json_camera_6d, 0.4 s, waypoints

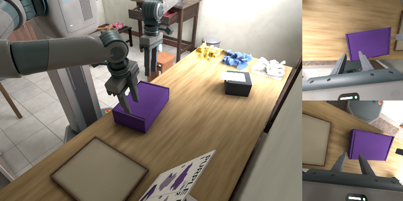R -72 17 728, 12 64 76, 44 -72 53, 50. L -2 -136 895, -3 85 53, -46 46 -76, 50. Base. Camera 617, -4 -77 -63
{"right": {"position": [-0.072, 0.017, 0.728], "rotation": [-0.888, -0.270, 0.371, 0.442, -0.723, 0.531], "gripper": 0.050}, "left": {"position": [-0.002, -0.136, 0.895], "rotation": [0.888, 0.266, -0.376, -0.459, 0.463, -0.758], "gripper": 0.050}, "base": [0.000, 0.000, 0.000]}

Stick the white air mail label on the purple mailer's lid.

{"right": {"position": [-0.057, 0.006, 0.732], "rotation": [-0.888, -0.269, 0.372, 0.441, -0.725, 0.529], "gripper": 0.050}, "left": {"position": [0.068, -0.150, 0.909], "rotation": [0.725, 0.340, -0.599, -0.676, 0.517, -0.524], "gripper": 0.050}, "base": [0.000, 0.000, 0.000]}
